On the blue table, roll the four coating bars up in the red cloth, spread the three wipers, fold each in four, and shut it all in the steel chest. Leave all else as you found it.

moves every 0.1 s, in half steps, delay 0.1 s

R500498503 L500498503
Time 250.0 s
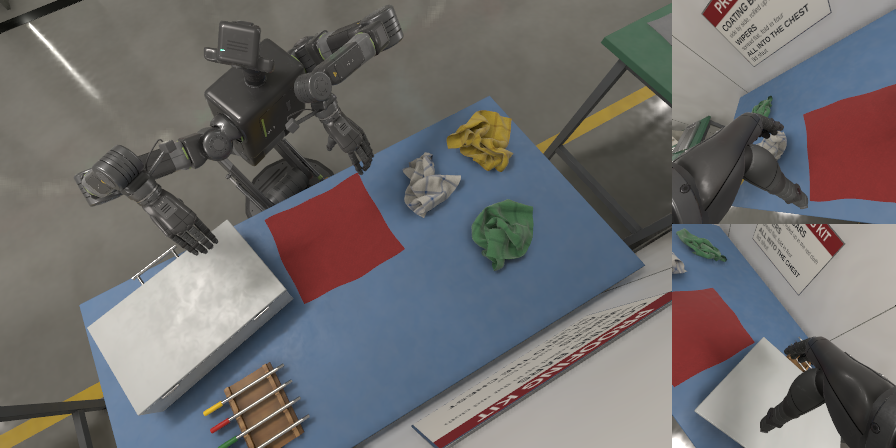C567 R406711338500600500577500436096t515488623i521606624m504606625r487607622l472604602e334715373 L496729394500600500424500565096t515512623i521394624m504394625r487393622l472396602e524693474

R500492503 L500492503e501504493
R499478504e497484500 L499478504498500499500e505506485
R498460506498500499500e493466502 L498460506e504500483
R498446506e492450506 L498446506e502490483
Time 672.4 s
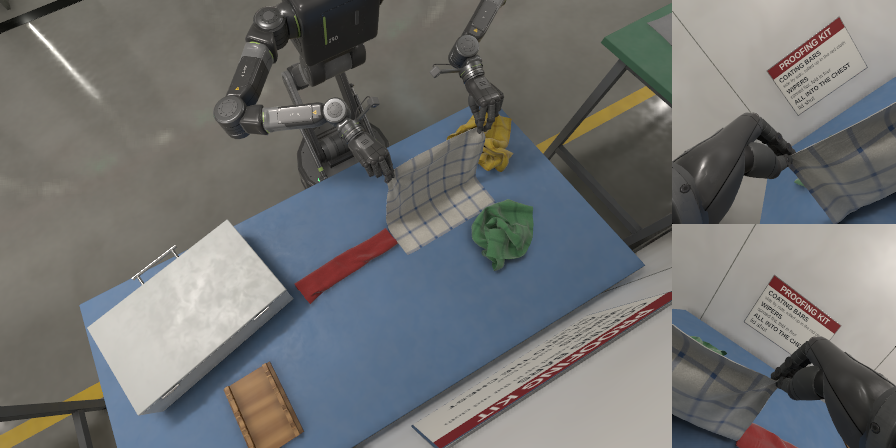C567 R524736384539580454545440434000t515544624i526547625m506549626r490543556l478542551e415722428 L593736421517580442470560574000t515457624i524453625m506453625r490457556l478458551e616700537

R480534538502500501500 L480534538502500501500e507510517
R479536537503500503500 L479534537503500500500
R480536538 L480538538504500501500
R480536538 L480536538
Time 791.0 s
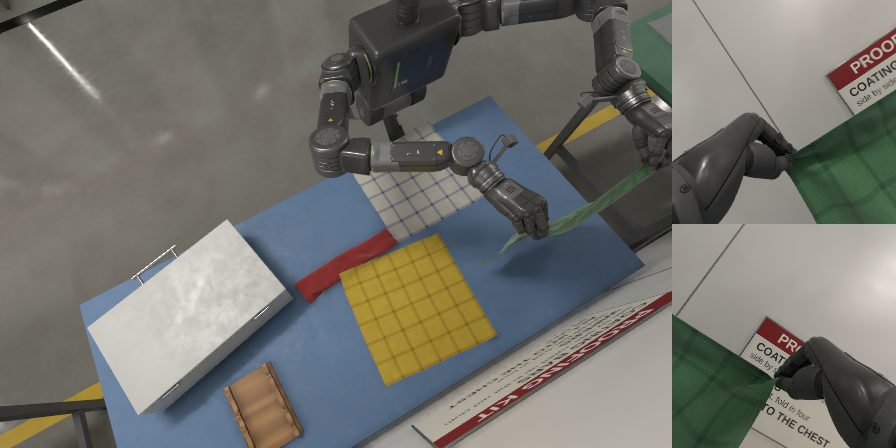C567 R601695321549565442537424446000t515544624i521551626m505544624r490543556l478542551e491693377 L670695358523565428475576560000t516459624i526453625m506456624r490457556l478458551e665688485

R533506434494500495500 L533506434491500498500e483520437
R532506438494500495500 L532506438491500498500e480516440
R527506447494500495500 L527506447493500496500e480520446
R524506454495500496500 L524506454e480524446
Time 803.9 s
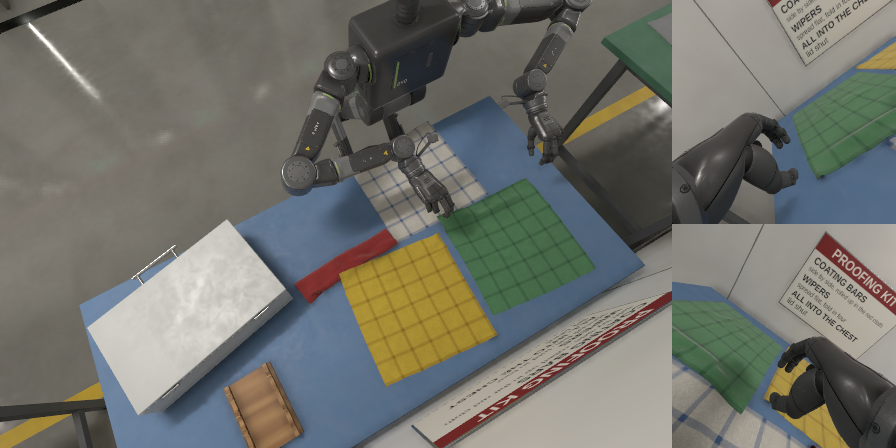C567 R566768373531590468551456426039t515520624i524574625m506574625r490540566l479539559e463728382 L646768415511590457465544583039t514480624i524426625m506426625r490460566l479461560e672721524

R495496503 L495496503500500500500 B471489500
B461485501
B452482501
B445480501
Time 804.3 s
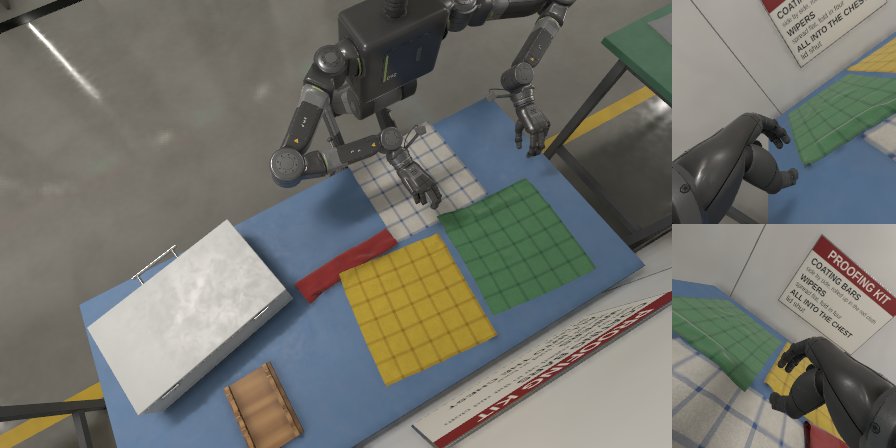C567 R554767384531590468551456426039t515520624i524574625m506574625r490540566l479539559e450728392 L633767426511590457465544583039t514480624i524426625m506426625r490460566l479461560e659721535

B440478500
B439477501
B440478501
B442479501
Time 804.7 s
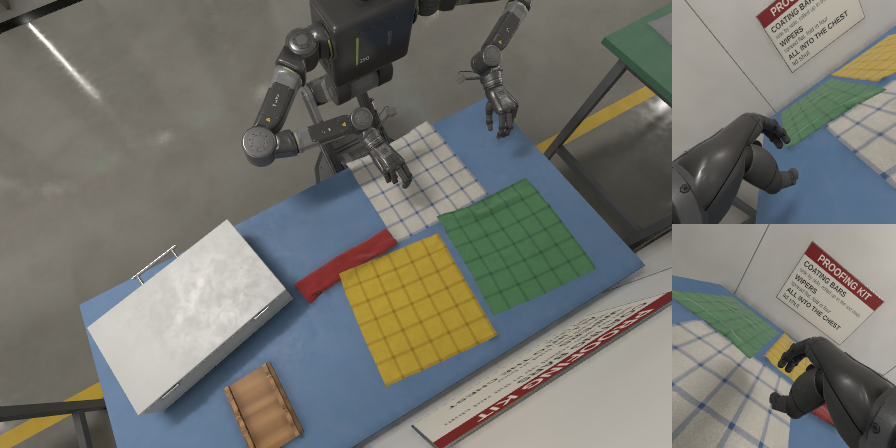C567 R533767402531590468551456426039t515520624i524574625m506574625r490540566l479539559e430728410 L612767445511590457465544583039t514480624i524426625m506426625r490460566l479461560e638721553

B448480500
B456483500
L504502495 B464486500
B475491501
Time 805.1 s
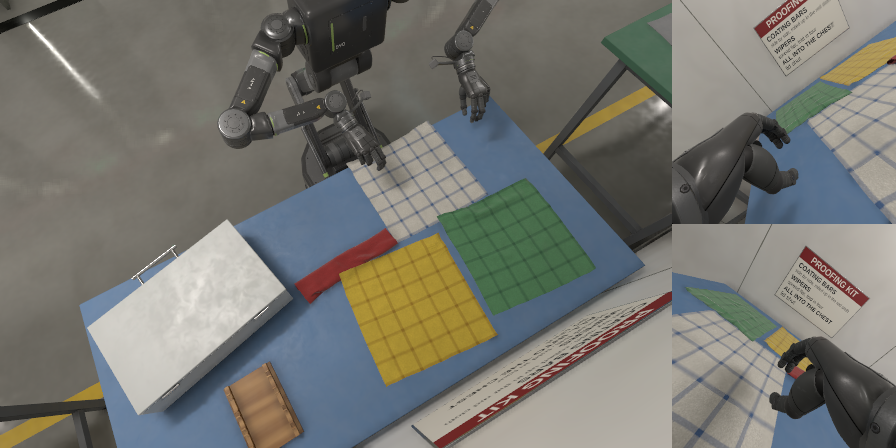C567 R516767417531589468551456426040t515520624i524574625m506574625r490540566l479539559e414728424 L596767459511589457465544583039t514480624i524426625m506426625r490460566l479461560e622721567

B486495501
hold
hold
hold
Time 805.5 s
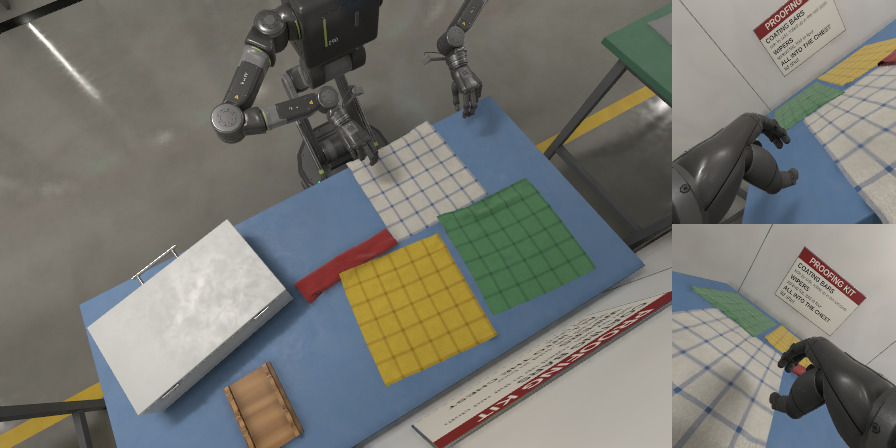C567 R514767419531590468551456426040t515520624i524574625m506574625r490540566l479539559e411728426 L594767461511590457465544583039t514480624i524426625m506426625r490460566l479461560e619721570

hold
hold
R482510508 L470508504
R471524512497500500500 L449524501498500499500
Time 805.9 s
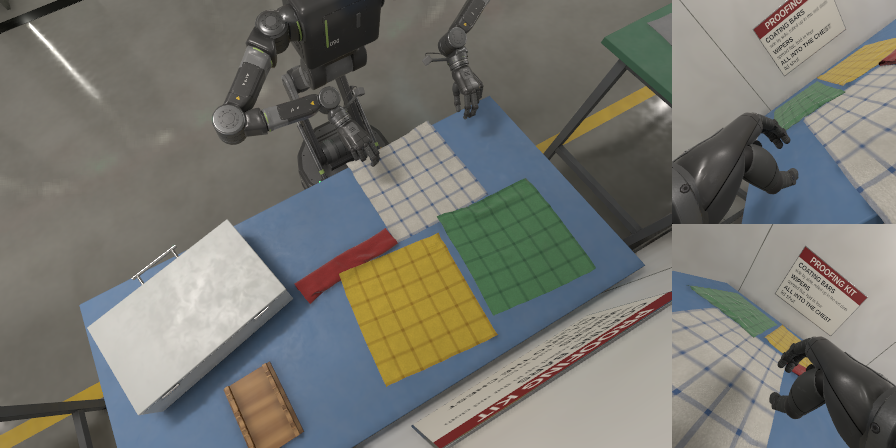C567 R514768419531590468551456426040t515520624i524574625m506574625r490540566l479539559e411728427 L592768461511590457465544583039t514480624i524426625m506426625r490460567l479461560e619722569

R466532515497502500500 L436532500500500497500
R467532514 L438530502500500497500
R468532515499502502500 L441530504
R469530518497502500500 L447530510498500499500
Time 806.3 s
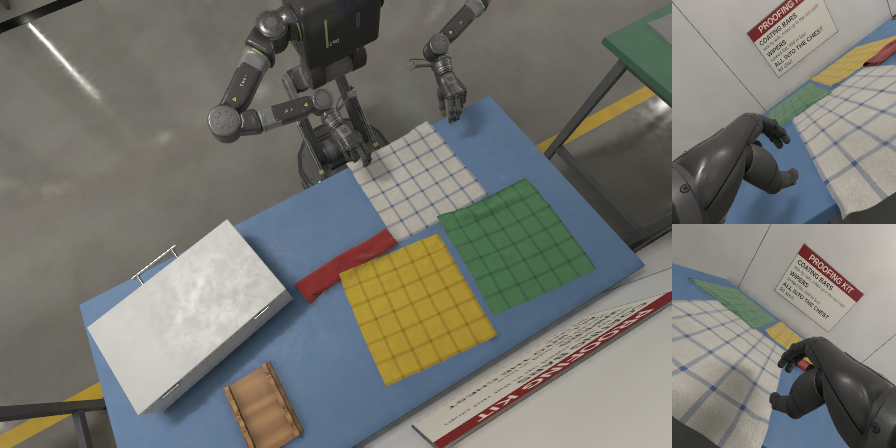C567 R507775422530589466551455426040t515520624i524574625m506574625r490540566l479539559e405732430 L580774461512589456465545582039t514480624i524426625m506426625r490460566l479461560e619728560

R472526523493500496500 L454528516493500496500
R474526527490500494500 L460526521490500494500e493534483
R477524530488500492500 L468526525487500494500e492530493
R478524531488500492500 L474524527487500494500
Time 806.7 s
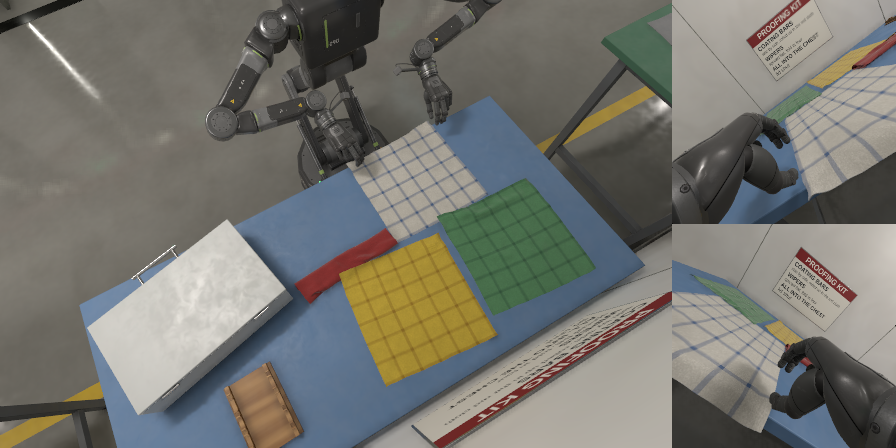C567 R501780427533586461549449429040t515520624i524574625m506574625r490540566l479539559e401737434 L572780465515586451467551579039t514480624i524426625m506426625r490460567l479461560e618735556

R482524530488500492500 L478524526487500494500
R483524525488500492500e495524512 L479522524488500495500
R487524521488500492500 L485524521488500495500
R490522515491500492500 L490522515488500495500
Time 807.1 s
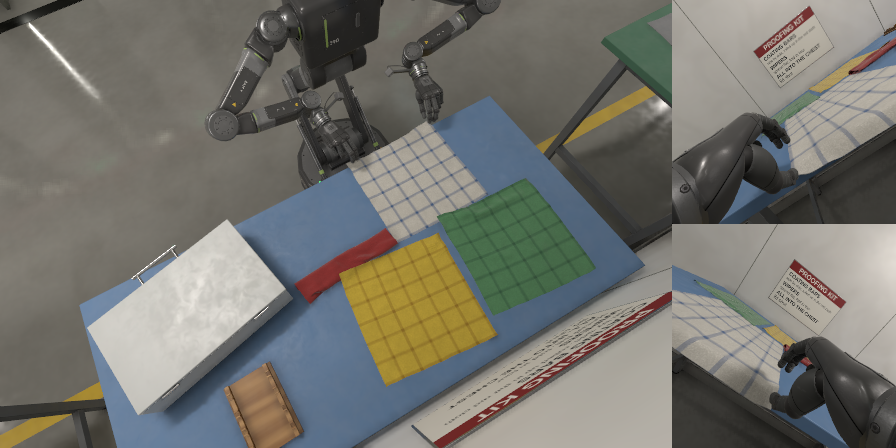C567 R498785432538580453545440434040t515520624i524574625m506574625r490540566l479539559e399742437 L567785470518580443469560574039t514480624i524426625m506426625r490460566l479461560e616742557

R494522510492500493500 L494524510488500495500
R496522507491500495500 L496522507490500496500
R498524506490500494500 L498524506490500496500
R496522507491500495500 L498522506490500496500
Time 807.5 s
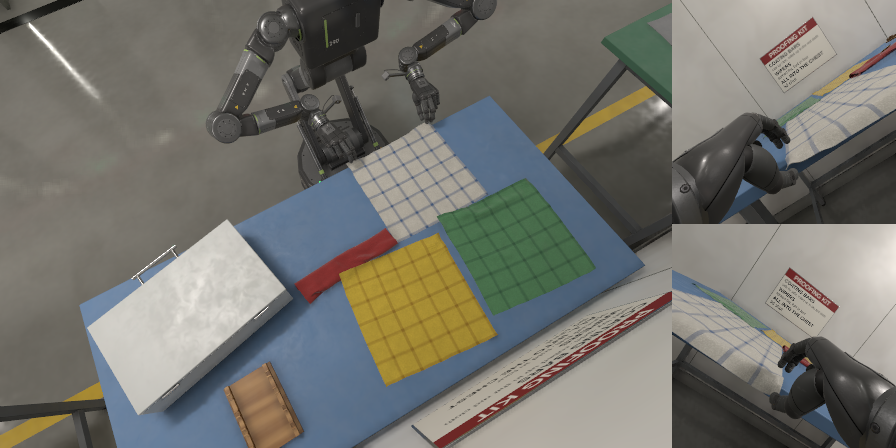C567 R497789434542575448543434438040t515520624i524574625m506574625r490540566l479539559e399747439 L566789472521575437471566569039t514480624i524426625m506426625r490460566l479461560e614747559

R496514505495500496500 L497514503
L499504502
hold
hold
hold
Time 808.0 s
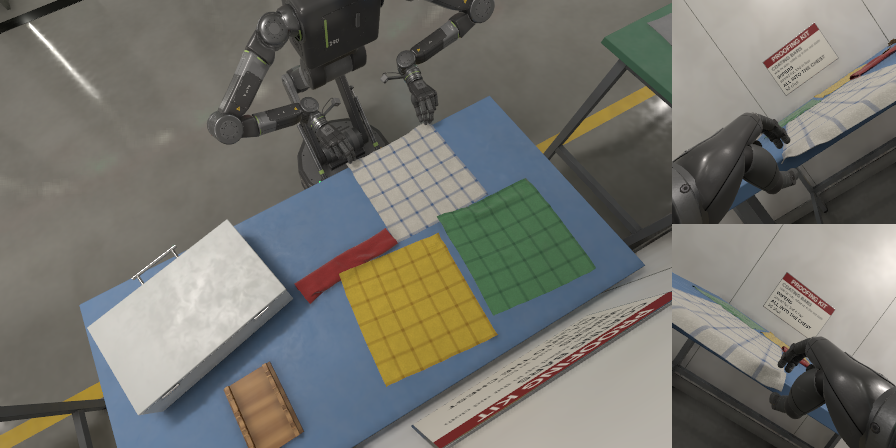C567 R497791434543573447541432440040t515520624i524574625m506574625r490540566l479539559e399748439 L566791472522573435472568567039t514480624i524426625m506426625r490460566l479461560e613748559

hold
R504500498 L501500498
hold
hold
L501498498
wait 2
R503504497498500499500t500498500i500503500m500502500 L500504500498500499500t501499500i500501500m500501500
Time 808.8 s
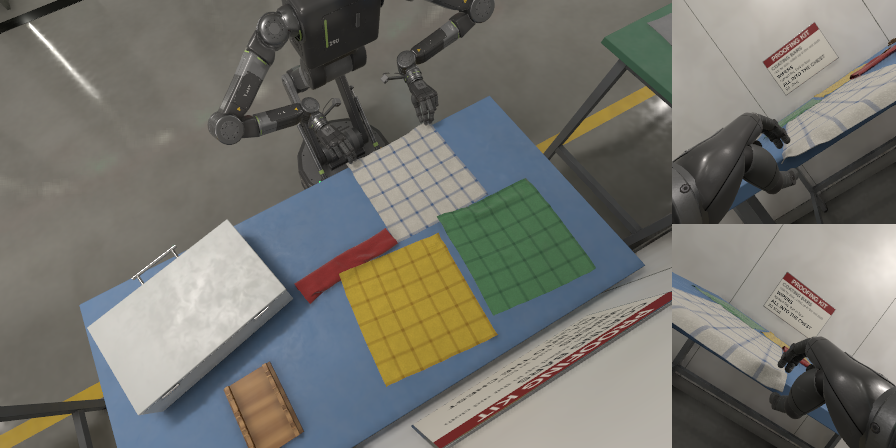C567 R497791434543573447541432440040t515520624i524574625m506574625r490540566l479539559e400748439 L566791472522573435472568567039t514480624i524426625m506426625r490460566l479461560e613748559

R504512495497500497500 L500508497497500497500t501492499i500503500m500504499r500500499l500500499
R505516494495500496500 L500510497496500499500t500498500i500502500m500502500l500501500
R507514492 L501508496496500499500t500496500i500502500m500502500l500501500
R508508488497500500500 L502506491t501488498i499507499m500506499r500499498l500500498
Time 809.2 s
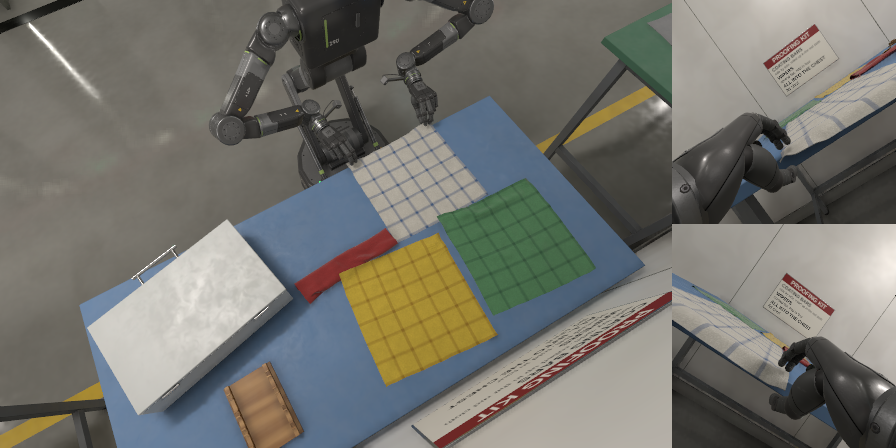C567 R498794433544571445540430441044t515518624i524577625m506576625r490540566l479539559e401750440 L566793472522571433472570566033t515476624i524428625m506428625r490460566l479461559e613750558

R509504484 L507502485t500499500i500501500m500501500r500499500l500499500
R510500482 L510500482t500504501r500500501l500500501
R510500482e508492491 L510500482i501498501m500498501e505492488
R509498484 L510500482
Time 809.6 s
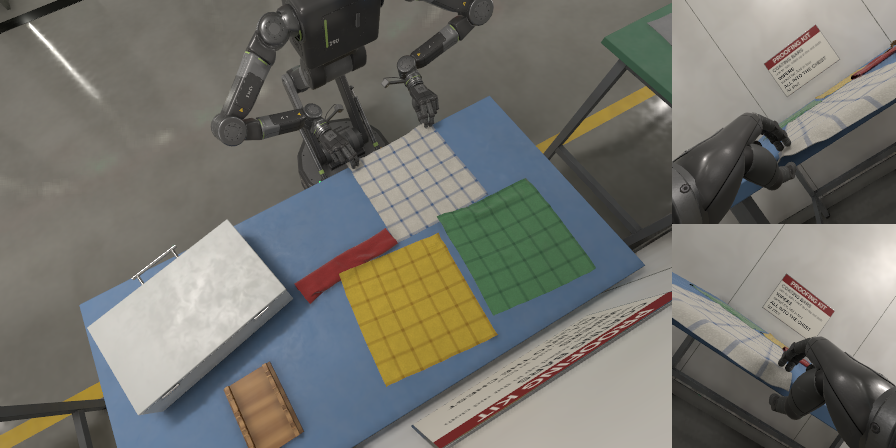C567 R500795430544571445540429442044t515518624i524577625m506576625r490540566l479539559e402750438 L568794469522571433473571565030t515475624i523430625m506430625r490460566l479461560e613749557

R507498485t500502500i500498500m500497500 L509498484t500498500i500502500m500502500
R505496491t500505500i500492500m500495500 L506496490t500495499
R501492498i500490500m500495500 Lt500490498i499505499m500504499r500500498l500499498
R497490503t500504500i500496500m500495500 L499494502t500499500i500501500m500501500r500499500l501500500
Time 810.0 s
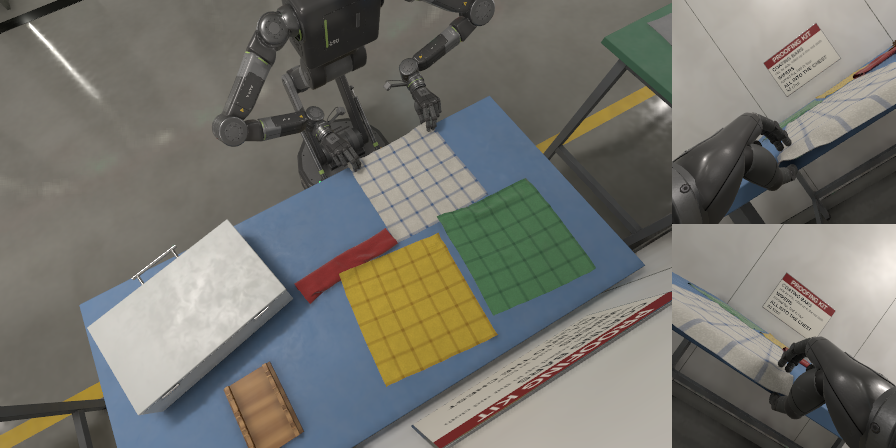C567 R501794428544571445540429442036t515521624i524572625m506573625r490540566l479539559e403749438 L569793466523571433472571565026t515473624i524431625m506431625r490460566l478461560e613749555

R496490505t500503500i500497500m500495500 L499494502t500496499i500503499m500502499r500500499l501500499
R496492505 L499494502t500504501i501500500m500500501r500500501l500500501
R497492503t500505500i500496500m500495500 L500494500t500501501i500502501m500502501
R497492503t500509500i500496500m500495500 L500494503t500498501i500503501m500504501
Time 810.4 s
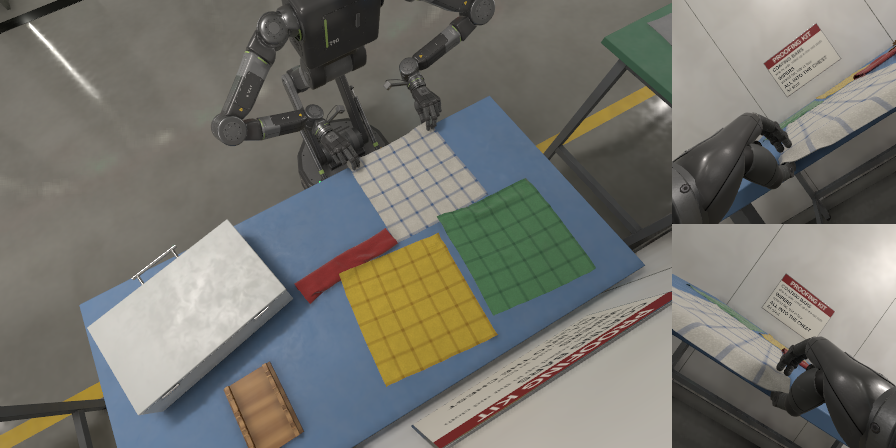C567 R500793429544571445540429442028t515524624i524567625m506567625r490540566l479539559e402748438 L569792466522571433473571565022t515471624i524434625m506433625r490460566l479461559e613748556

R499492502i500496500m500495500 L500494503i500505500m500505500
R499494502t500503500i500496500m500496500 L500494503t500497499i500503499m500502499
R500494503t500498500i500501500m500499500 L499494502t501490497i499506498m500505498r500500498l501500498
R500494503t501505499i500497500m500497499r500500499l500500499 L499494502t500498500i500501500m500502500r499500500l501500500
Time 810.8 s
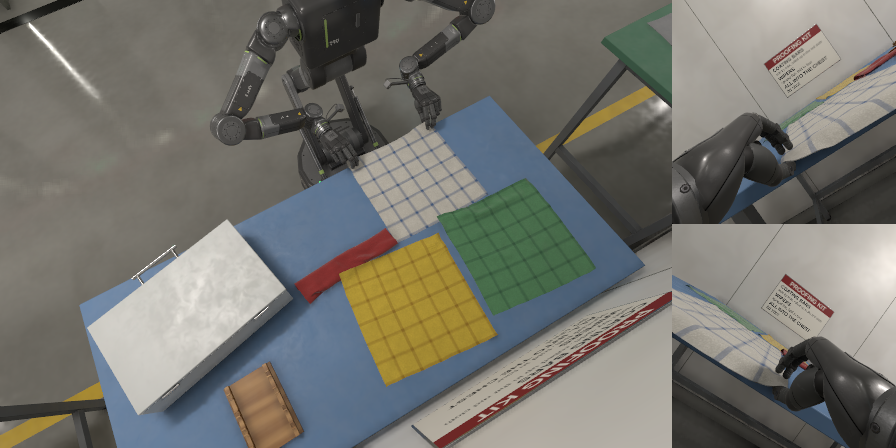C567 R500791429544571445540429442015t515532624i524562625m506561625r490540566l479539559e401748438 L569791467523571433472571565014t515467624i524439625m506438625r490460566l478461560e614748556

R499494502t500501500i500498500m500498500r500499500l500500501 L499494502t500494498i499503499m500504499r500500499l500500499
Rt500503500i500496500m500495500r500499500 Lt499502502i500502501m500502501r500500501l500500501
R499496502t500502501i500495500r500500501 L502496501t499500501m500504501
R499496502m500495500 L500496503t499500502i501503501
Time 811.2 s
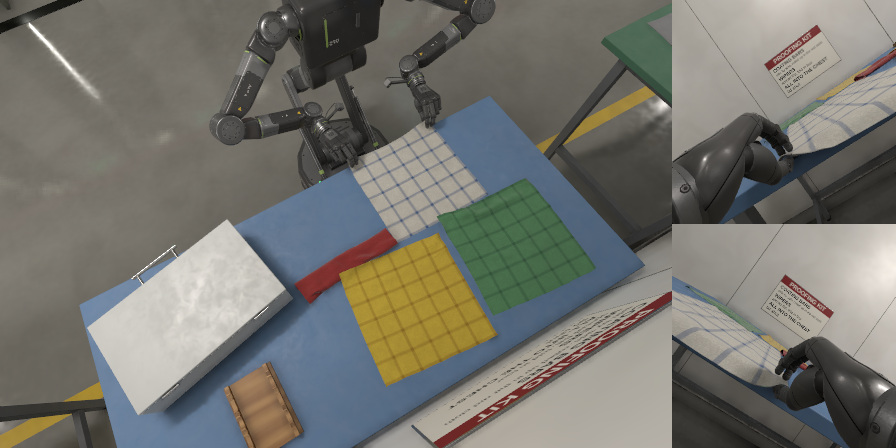C567 R500791429544571445540429442010t515534624i524559625m506558625r490540566l478539560e401748438 L569791467522571433472571565006t515463624i523442625m506442625r490460566l479461559e614748557

R497496503t500504500i500495500m500495500l500500499 Lt500496500i500505500m500505500
Rt500505500i500495500m500495500 L499498502t500495500i500506500m500506500
R499498502t500505500i500495500m500495500 L499498502t500494500i500506500m500506500
R499498502t500504500i500495500m500495500 Lt500495500i500506499m500506500
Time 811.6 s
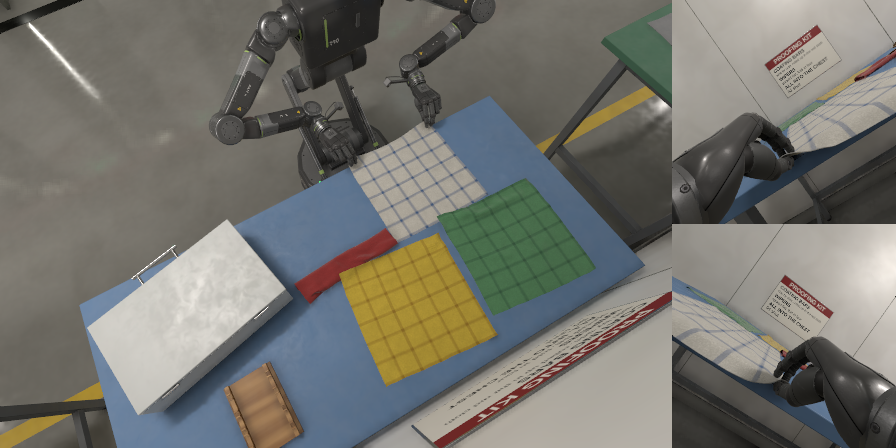C567 R500790430544571445540429442000t515538625i524553626m506552626r490540567l478539559e401748438 L569790467522571433473571565000t515461625i524447626m507447626r490460566l479461560e614747557

Rt500506500i500494499m500495499 Lt500493499i500506498m500506499
Rt500508499 Lt501491497i499505498m499506497
Rt500509498i499496499m499495498r500500499 L500498500t502479492i497509496m498511493r500500498l500500498
Rt501520492i496491496m498489494r500500497l501501498 Lt503469486i495514494m498515490r500500497l501500497
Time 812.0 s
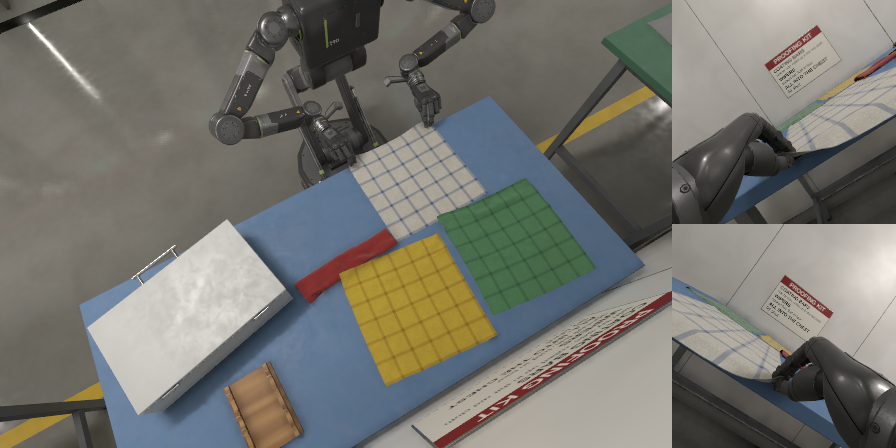C567 R499790430544571445540429442000t515539626i525550626m507551627r490540567l478539559e401748438 L569790468523571433473571565000t515461626i525450626m507449627r490460566l479461560e614747557

Rt503530487i495486494m497484491 Lt503468485i494515494m498516491r500500497
Rt504533484i495485493m498483490r500500497l501501497 Lm499514492r500500497l501499497
Rr500500497 Lr500500497
Ri494489495r500500497l500500498 Lr500500497l500500498
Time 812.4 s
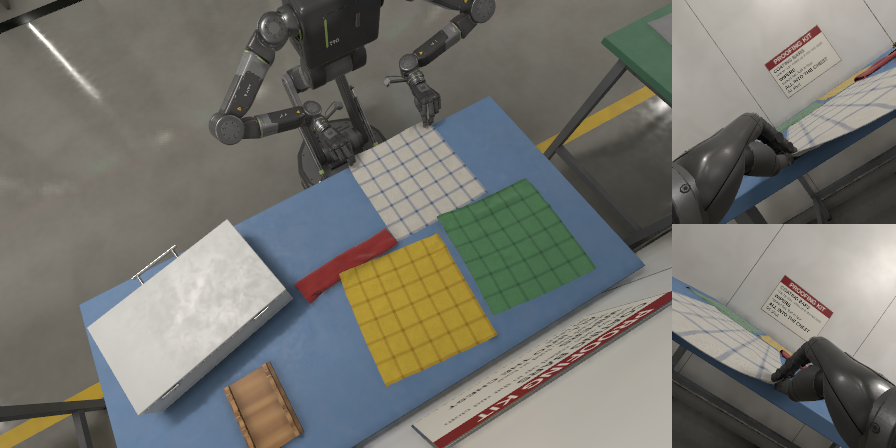C567 R499790430544571445540429442000t513540625i524546624m507550626r490540563l479540556e401748438 L569790468523571433473571565000t516458625i527451625m506453625r490460562l479460556e614747557

Rr500500497l500500498 Lt502470486r500500497l500500498
Ri496488494r500500497l500500498 Ll500500498
Ri495490495l500501498 Lr500499497l500499498
Rr500501497l500501498 Ll500499498
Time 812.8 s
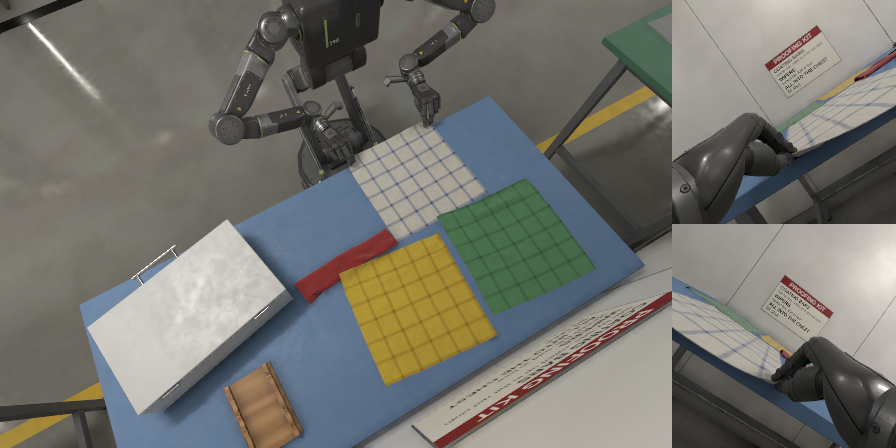C567 R499790430544571445540429442000t513540625i524546624m506550626r490540559l479540554e401748438 L569790468523571433473571565000t516457625i527451625m506453625r490460559l479460553e614747557

Ri497488494l500501498
Rl500501498 Lr499499499l500499499
Ri500486493r500501499
Lr500498499
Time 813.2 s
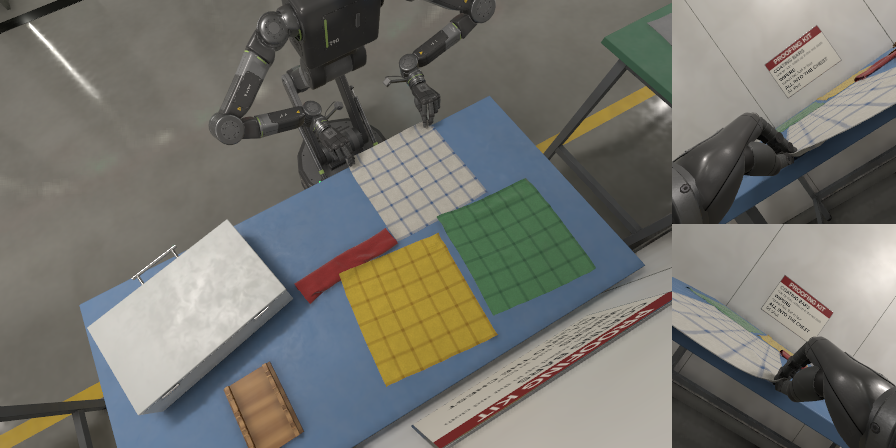C567 R499790430544571445540429442000t513540625i521547625m506550626r490541557l478542551e401748438 L569790468523571433473571565000t516457625i527451625m506453625r490459557l478459551e614747557

R501496498i497487494m498483490r500501499 L501498498
R505484491504500501500t505532485r499501499 L507484492504500501500
R507468482507500504500i495488494r499502499 L510470485507500504500
R508460478510500506500i494490495 L511460481510500504500
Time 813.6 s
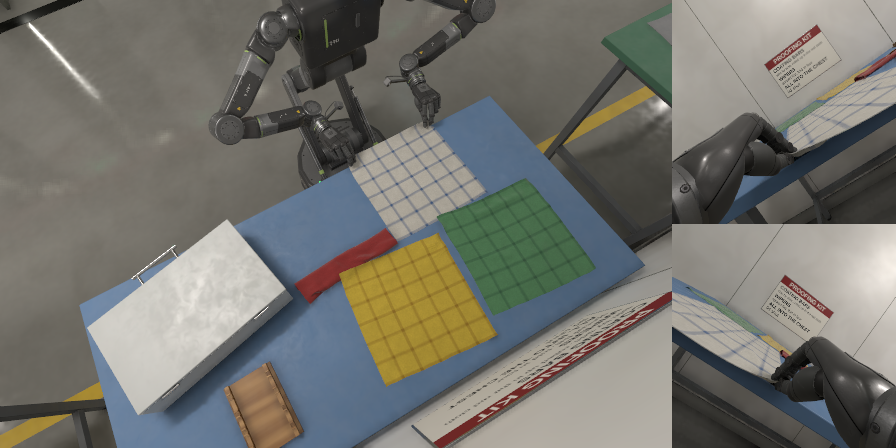C567 R500788429544572446541431441000t514540625i525545624m506550627r490542556l478542551e400745438 L569788467522572434472569567000t516457625i527451625m506453625r490457556l478458551e615745557

R508460478512500508500e499462483 L513458479512500505500
R512460476512500508500 L514458478513500506500e515462489
R514458475511500509500 L514458475515500507500
R515456473512500510500 L515458473515500507500
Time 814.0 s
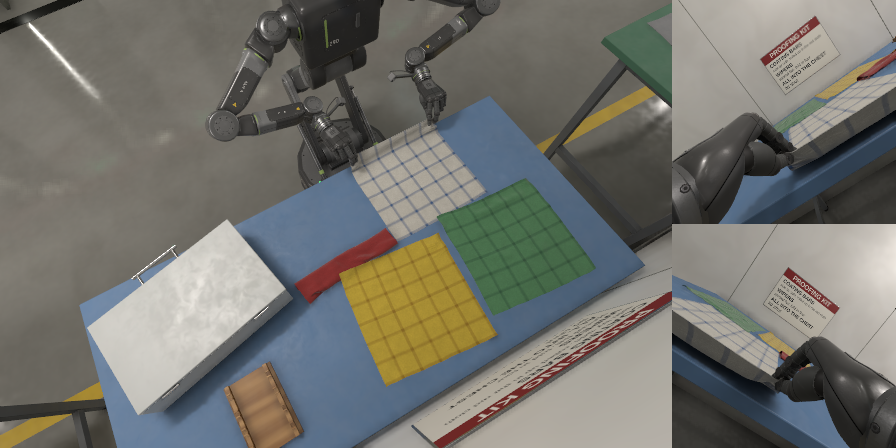C567 R502780425540578452544438435000t514540625i525546624m506550627r490543556l478542551e400738434 L572780463519578441470562572000t516457625i527451625m506453625r490457556l478458551e617738555

R515456471513500509500 L515456473516500506500
R515458471513500509500 L516458472515500505500
R515460471513500509500 L515460471513500506500
R516464469513500509500 L516466469515500507500
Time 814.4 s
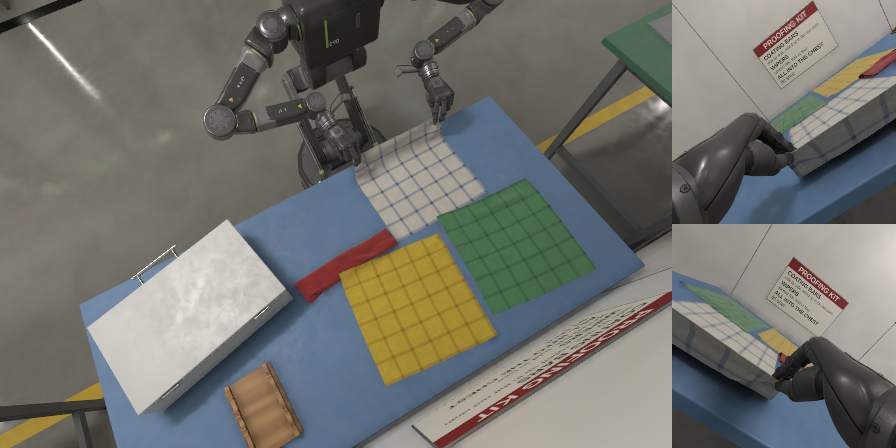C567 R505772419534585459548447430000t514540625i525546624m506550627r490543556l478542551e402731431 L575772457516585449468553578000t516457625i527451625m506453625r490457556l478458551e619731552

R516470469515500510500 L518468470516500506500
R517472468515500510500e519462484 L517472468516500506500e504462477
R520472467513500509500 L519474466516500506500
R519474466513500509500 L519474466516500509500
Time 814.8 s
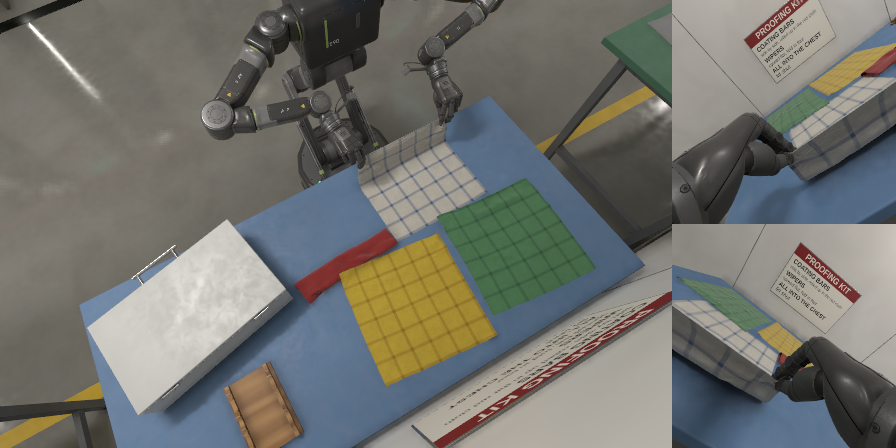C567 R508766413528591468552458425000t514540625i525546624m506550627r490543556l478542551e405724429 L578766451512590459465542584000t516457625i527451625m506453625r490457556l478458551e620724547

R517476468515500510500 L517476468516500509500
R519476466515500510500 L519476466515500507500
R520478464513500509500 L520478464516500506500
R521484460515500510500 L523482461516500506500
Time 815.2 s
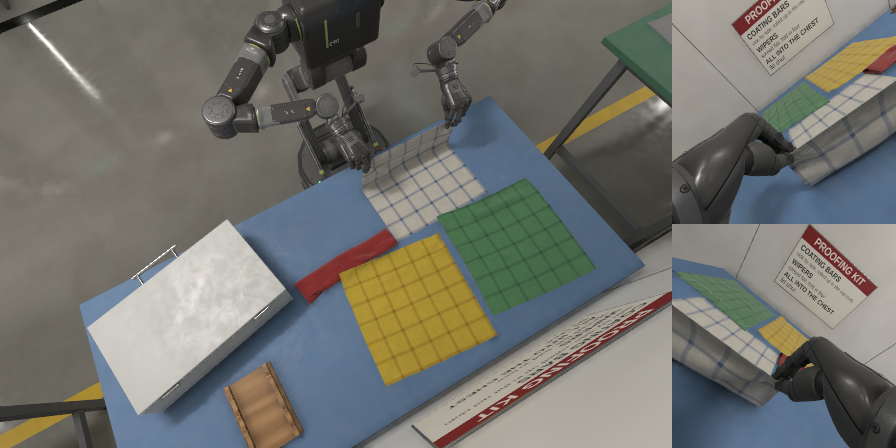C567 R512762406522595478554470422000t514540625i525546624m506550627r490543556l478542551e410719426 L582762444507595470464530588000t516457625i527451625m506453625r490457556l478458551e619719542

R521488457515500510500 L522488459518500507500
R525492456515500510500 L524492454518500507500
R525494456515500510500e541478486 L525494453518500507500e488478455
R524496454516500512500 L525496456518500507500
